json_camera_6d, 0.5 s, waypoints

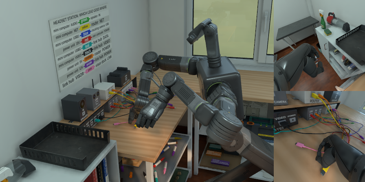R -45 190 1912, -29 88 36, 0 -38 92, 0, tips 18 38 106, 20 51 108, 7 45 63, -10 43 56, -22 42 51. L 22 143 1333, -29 77 57, 56 -35 75, 7, tips 17 -31 107, 18 -62 108, 6 -43 74, -10 -40 66, -22 -39 60. Base. Camera 907, -6 -92 -38
{"right": {"position": [-0.045, 0.190, 1.912], "rotation": [-0.956, -0.271, -0.114, -0.003, -0.381, 0.925], "gripper": 0.000, "thumb": [0.018, 0.038, 0.106], "index": [0.020, 0.051, 0.108], "middle": [0.007, 0.045, 0.063], "ring": [-0.010, 0.043, 0.056], "little": [-0.022, 0.042, 0.051]}, "left": {"position": [0.022, 0.143, 1.333], "rotation": [-0.774, -0.537, 0.335, 0.564, -0.345, 0.750], "gripper": 0.007, "thumb": [0.017, -0.031, 0.107], "index": [0.018, -0.062, 0.108], "middle": [0.006, -0.043, 0.074], "ring": [-0.010, -0.040, 0.066], "little": [-0.022, -0.039, 0.060]}, "base": [0.000, 0.000, 0.000]}

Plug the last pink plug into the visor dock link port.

{"right": {"position": [-0.031, 0.199, 1.912], "rotation": [-0.957, -0.267, -0.112, -0.002, -0.381, 0.925], "gripper": 0.000, "thumb": [0.018, 0.043, 0.104], "index": [0.020, 0.047, 0.105], "middle": [0.007, 0.044, 0.063], "ring": [-0.010, 0.043, 0.056], "little": [-0.022, 0.042, 0.052]}, "left": {"position": [0.021, 0.143, 1.333], "rotation": [-0.774, -0.537, 0.336, 0.564, -0.345, 0.750], "gripper": 0.006, "thumb": [0.017, -0.031, 0.107], "index": [0.017, -0.063, 0.107], "middle": [0.006, -0.044, 0.074], "ring": [-0.010, -0.040, 0.067], "little": [-0.022, -0.039, 0.060]}, "base": [0.000, 0.000, 0.000]}
